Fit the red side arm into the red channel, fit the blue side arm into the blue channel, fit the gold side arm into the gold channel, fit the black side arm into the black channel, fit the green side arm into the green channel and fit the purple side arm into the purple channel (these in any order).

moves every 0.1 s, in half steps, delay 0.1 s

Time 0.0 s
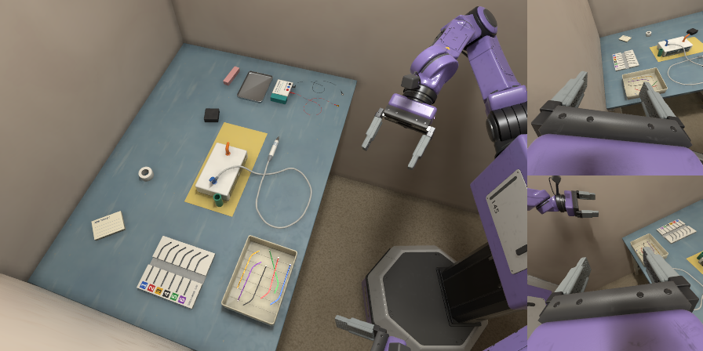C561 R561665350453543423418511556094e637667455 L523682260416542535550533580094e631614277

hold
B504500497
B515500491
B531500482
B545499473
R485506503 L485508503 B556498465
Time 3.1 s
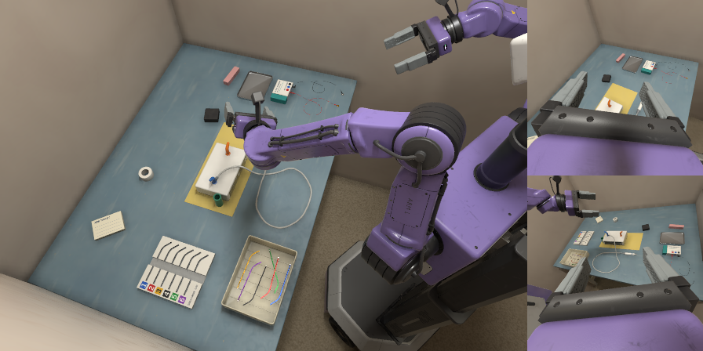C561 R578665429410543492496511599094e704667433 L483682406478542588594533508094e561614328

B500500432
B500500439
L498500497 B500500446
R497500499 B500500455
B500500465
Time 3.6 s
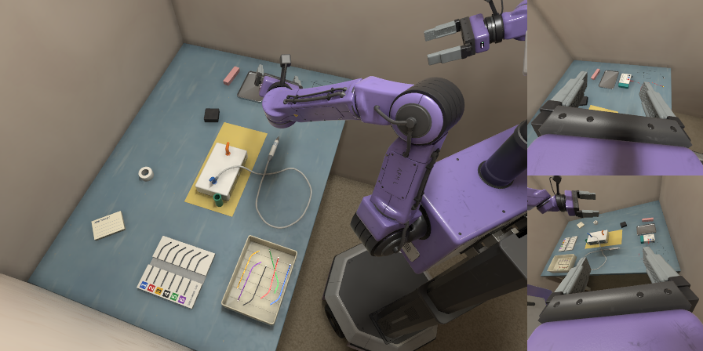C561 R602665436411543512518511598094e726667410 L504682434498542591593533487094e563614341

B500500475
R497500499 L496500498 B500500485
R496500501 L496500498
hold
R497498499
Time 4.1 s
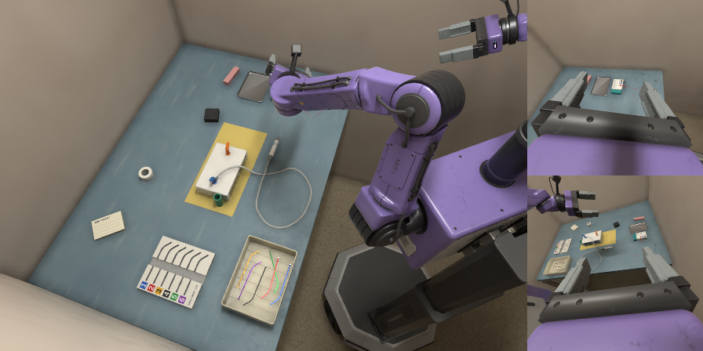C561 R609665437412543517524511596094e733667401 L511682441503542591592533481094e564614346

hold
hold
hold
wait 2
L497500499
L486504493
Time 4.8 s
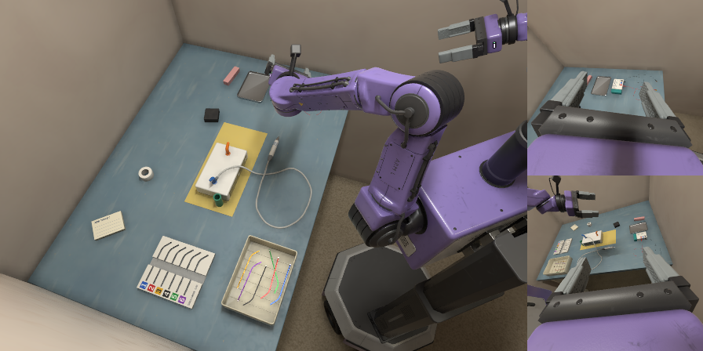C561 R608664436412544517524511597094e732667402 L510682440503542591592533481094e564614346

L460510479498500501500
L424524457496498505500
L385544428493498507500
L352572392488496508500e393506506
L328606350481496508500e369516505
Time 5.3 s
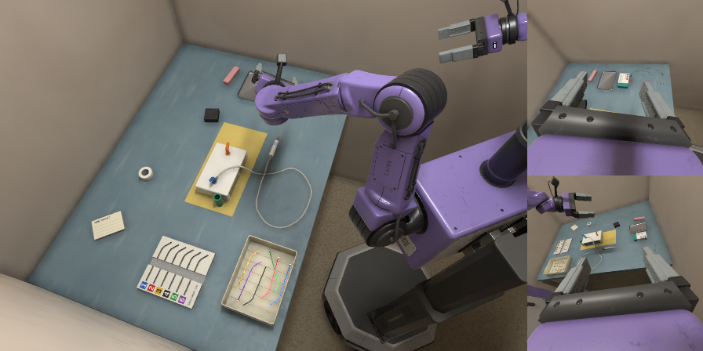C561 R609664437412543517524511597094e732667402 L498686433502544590592535481094e557613346

L322642304473494506500e354530504
L336674256464496504500e341546495
L365696210458496499500e338560487
L409704171452500493500e343574480
L460694150448502487500e354582472
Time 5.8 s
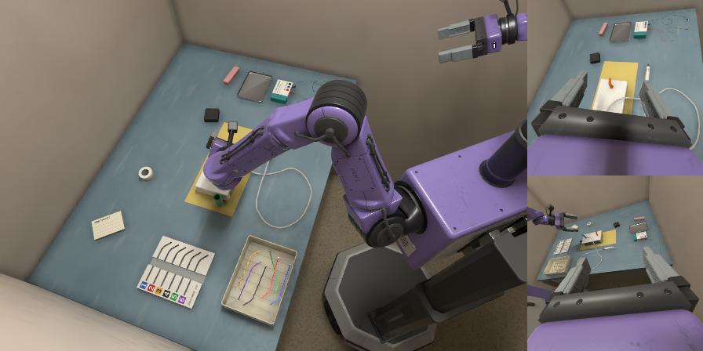C561 R608664437412543517524511597094e733667402 L466716391498561579591533476094e528619345

L511670147446504480500e372586467
L552634166448504477500e394584463
L579598203455504475500e416578464
L589562254462504475500e436566468
L580536317471504478500e455550475
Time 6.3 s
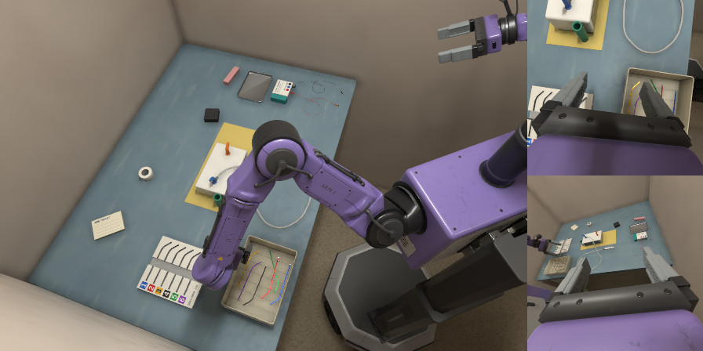C561 R608664436412543517524511597094e732667402 L470745326510582556593512466094e503635338

L557516383e473532484
L531506441490502492500
L512502478
hold
hold
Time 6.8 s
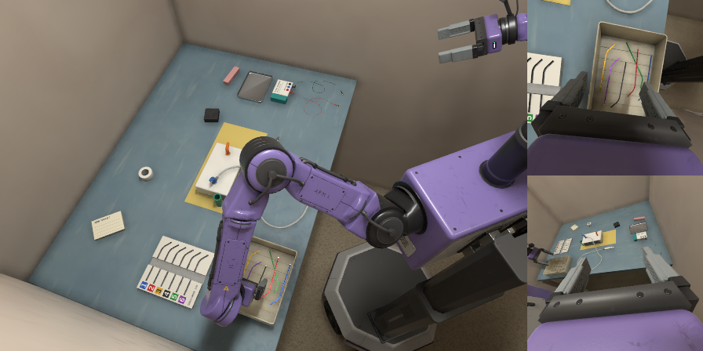C561 R608664436412544517524511597094e732667402 L479748306517586547593501464094e497642334

hold
L500500500500500500460
L500504500500500500460
L498508501500502500460
L498516504497502499460
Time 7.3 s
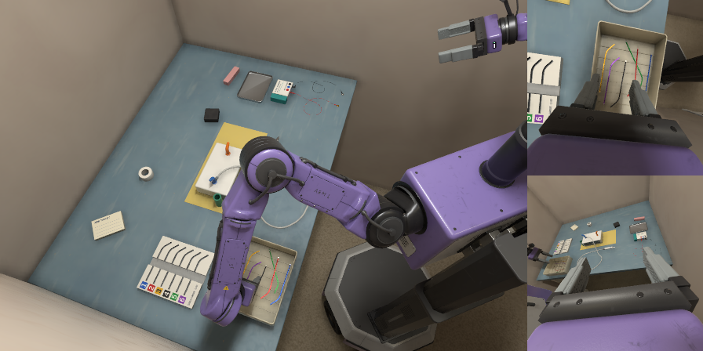C561 R608664436412544517524511597094e732667402 L479749306518586547593500464051e497642334

L494522506497502499473
L494530509
L494536509498502501500
L492538510498502501500
L494540509497502502500
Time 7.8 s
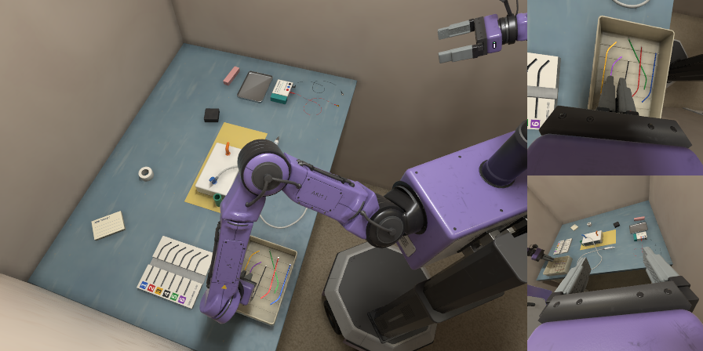C561 R608664436412544517524511597094e732667402 L478754308518587546593500463008e495644334

L493538507
L496538505498502501500
L498536504
L498534501
L500526500
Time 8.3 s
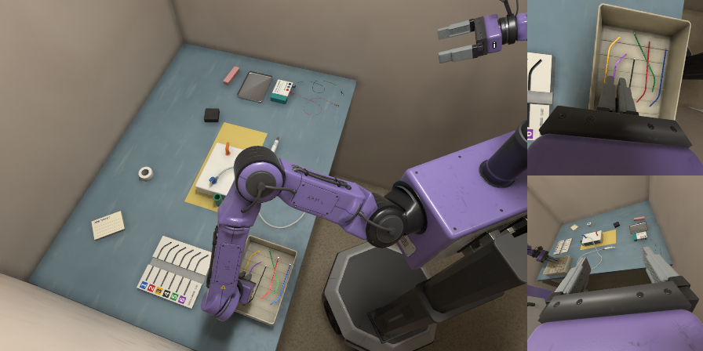C561 R608664436412544517524511597094e732667402 L477761309519588544592500462008e492648332

L500518500
hold
L500504500
hold
hold
L500510500
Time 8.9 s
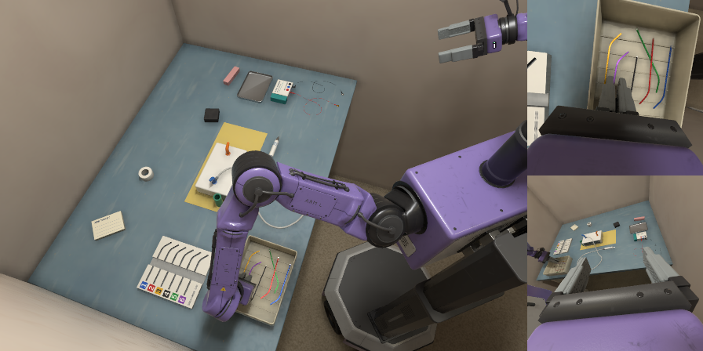C561 R608664436412544517524511596094e732667402 L477764309518588544592500462008e491651331

L500518500
L500524500
L500522500
L500516500
L500510500
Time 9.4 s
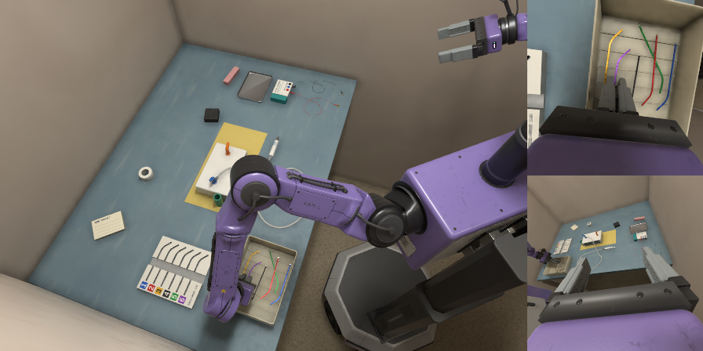C561 R608664436412544517524511597094e732667402 L477768309518588544592500462008e490652330

L500506500
hold
hold
hold
L500500500500500500491
hold
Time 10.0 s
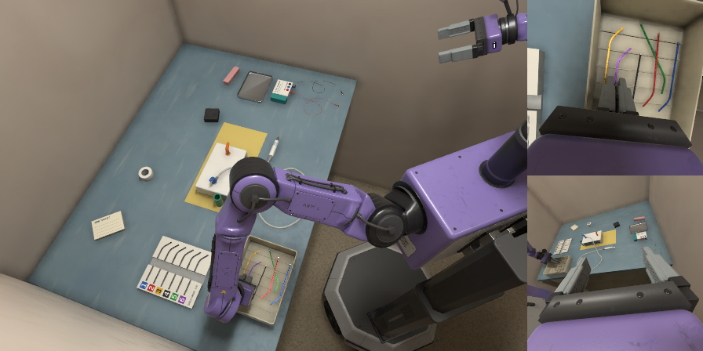C561 R608664436412544517524511597094e732667402 L477769309518588544592500462008e490653329

hold
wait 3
L500488500
L500474500e507488517
L500454500
L500440500
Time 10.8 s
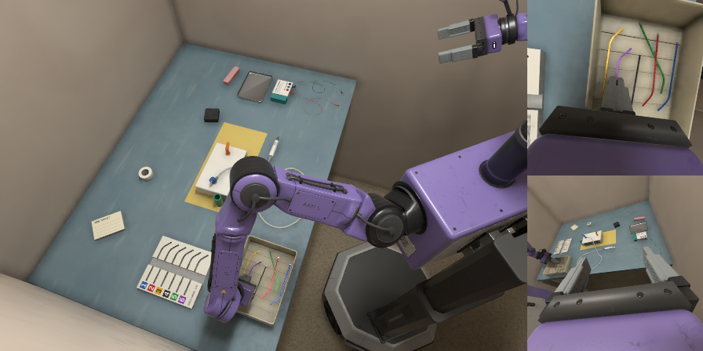C561 R608664436412544517524511597094e732667402 L477768309518588544592500462002e490652330

L494430502
L482430502500498500500
L444444506
L400462511500496500500
L357480516500494500500e482526476
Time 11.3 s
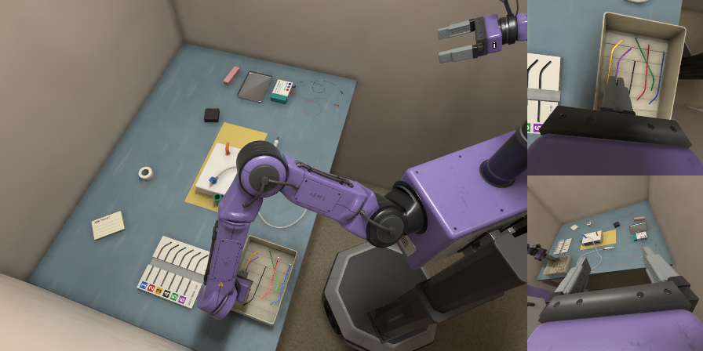C561 R608664436412543517524511596094e732667402 L475755309518588544593500463002e494646334

L336496517500494500500e470548462
L334516517500492500500e462568453
L346534518
L385550514501494502500
L428558507
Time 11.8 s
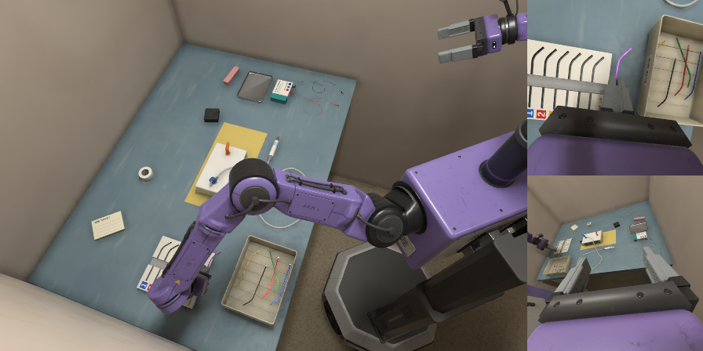C561 R608664436412543517524511597094e732667401 L445755312518588545594498465002e489655327

L465556502501496504500
L486546500
L497530499
hold
hold
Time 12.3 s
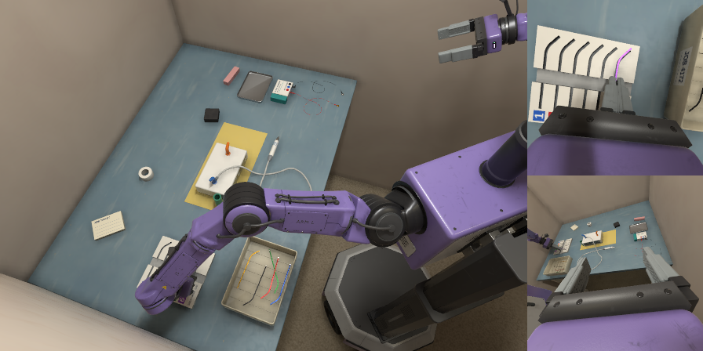C561 R608664436412544517524511597094e732667402 L436765313516588545595500467002e485665321

hold
hold
L500504500
L500508500
L500512500
L500512500
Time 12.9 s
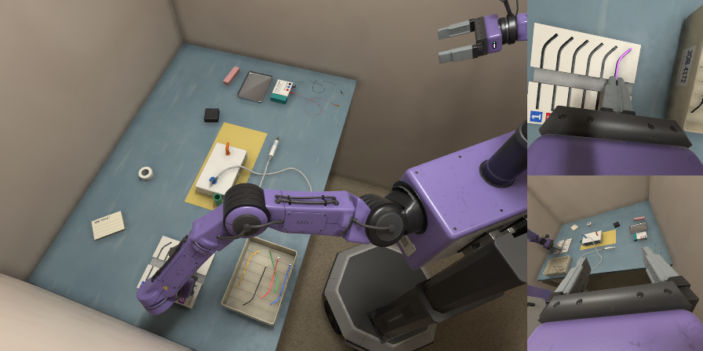C561 R608664436412544517524511597094e732667402 L436766313515588545595500468002e485665320

L500510500
L500510500
L500510500
L500508500
L500506500
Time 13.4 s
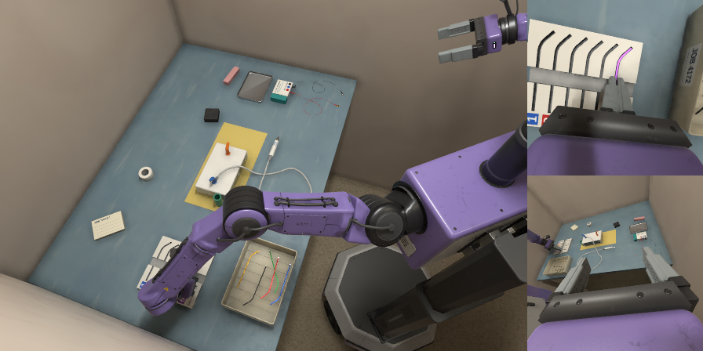C561 R608664436412544517524511597094e732667402 L436768313515588545595500468002e485667320

hold
hold
hold
L500500500499500498510
L500500500499500498508
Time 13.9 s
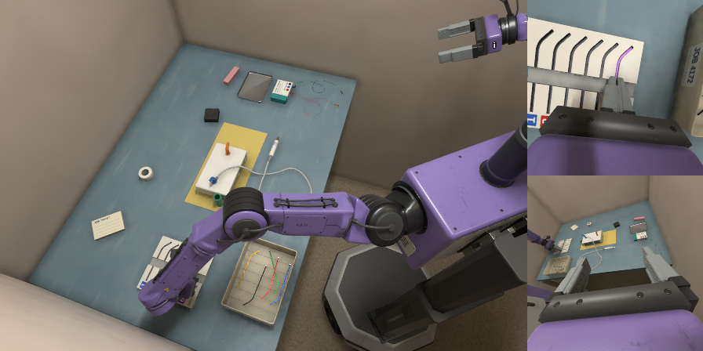C561 R608664436412544517524511597094e732667402 L436769313515588545595500468003e485667319

hold
hold
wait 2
L500488500
L502476499
L506456501
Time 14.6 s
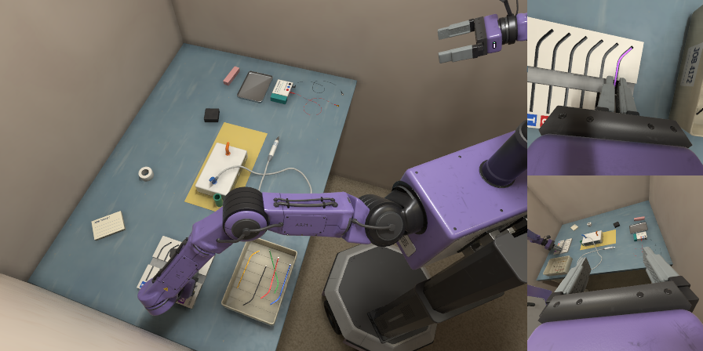C561 R608664436412544517524511597094e732667402 L436768313516588545595500468010e485667319

L514440500
L541430504
L576430502500498500500e531418554
L618444504500496500500e540412564
L649460504e547416567
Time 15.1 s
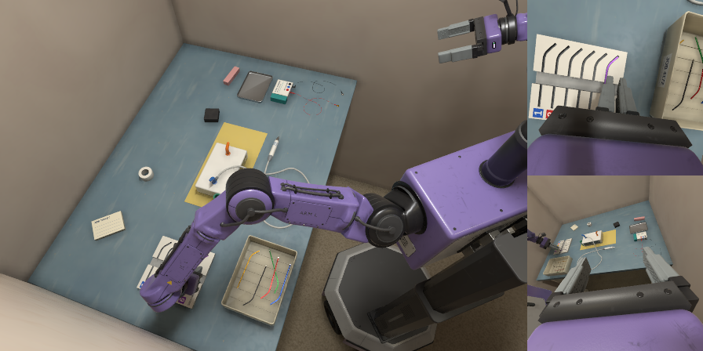C561 R608664436412544517524511596094e732667402 L443757314515588545595500468010e488657325

L671478504500496500500e549426563
L679490506500496500500e546438556
L682498507499496498500e544450548
L679502506499496498500e537460538
L662512505499496498500e524476525
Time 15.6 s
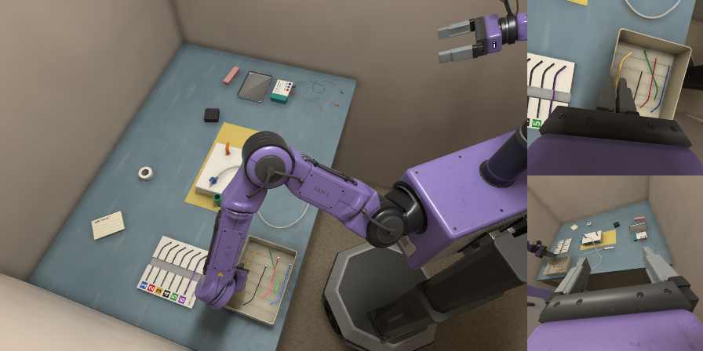C561 R608664436412544517524511596094e732667402 L476753315513588545596501471010e497643337

L638524505e508494512
L595542502
L556554501
L524552501
L510544501
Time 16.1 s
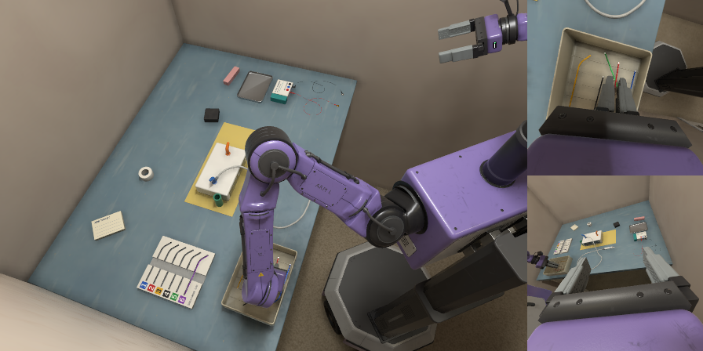C561 R608664436412544517524511597094e732667402 L498759315512588545596501473010e498641339

L503528498499498498500
L502514499
hold
hold
hold
L500510500
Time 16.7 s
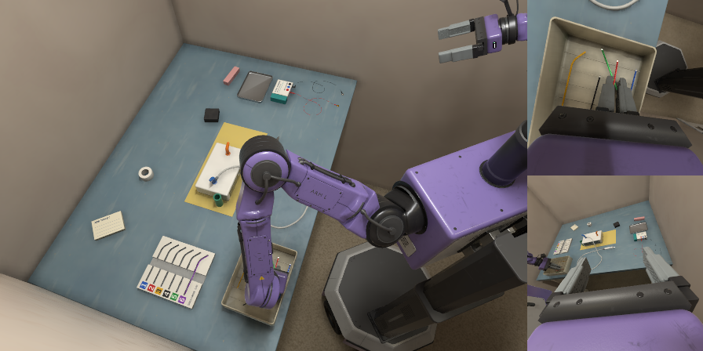C561 R608664436412543517524511597094e732667402 L498764315512588545597500474010e495645336

L500518500
L500524500
L500522500
L500518500
L500512500
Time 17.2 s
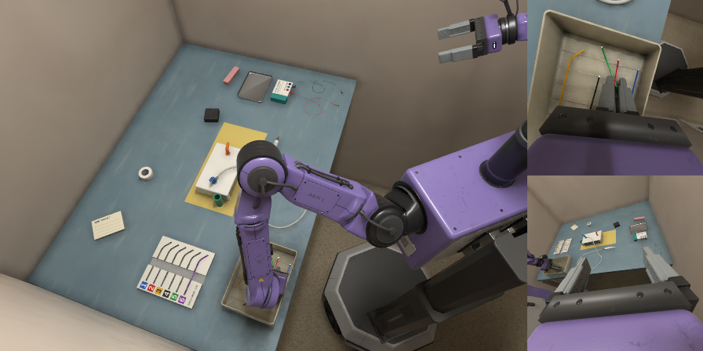C561 R608664436412544517524511597094e732667402 L498767315513588545596500474010e494647335

hold
hold
hold
L500500500500500500490
hold
